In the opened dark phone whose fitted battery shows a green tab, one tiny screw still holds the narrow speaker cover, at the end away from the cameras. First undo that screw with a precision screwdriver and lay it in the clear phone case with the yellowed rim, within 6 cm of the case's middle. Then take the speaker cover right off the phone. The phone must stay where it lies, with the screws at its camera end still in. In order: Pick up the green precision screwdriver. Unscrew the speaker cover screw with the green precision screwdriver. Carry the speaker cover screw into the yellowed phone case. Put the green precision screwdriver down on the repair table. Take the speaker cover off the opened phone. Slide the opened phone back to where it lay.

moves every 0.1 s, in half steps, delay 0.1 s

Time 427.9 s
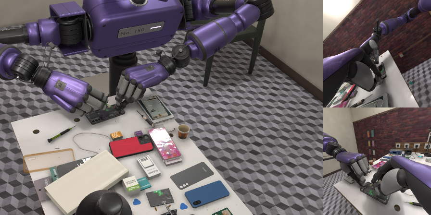C540 R457765570559573535569477432000t527572717i541593719m510597719r482576598l461573589e288742632 L479775583458587473572550548000t527431714i532411718m511423615r483426602l461429593e629688679

Lt500495498i499506498r500499496
Lt500503500i498500500m500499495r500499496l500498497
Lt499509502i498494502m500499495r500499496l500498497
Lt499509502i498493502m500499500r500499500l501500500
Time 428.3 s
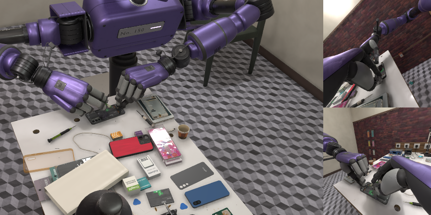C540 R457765570559573535569477432000t527572717i541593719m510597719r482576598l461573589e288742632 L479775583458587472572550548000t527431714i531410718m511421609r483425597l461426589e629688679

Lt500507502i499496502m500502506r500501505l501502504
Lt501495499i501509497m500502509r500502507l501503506
Lt500498501i502488502
Lt500497502i501489502l501501502
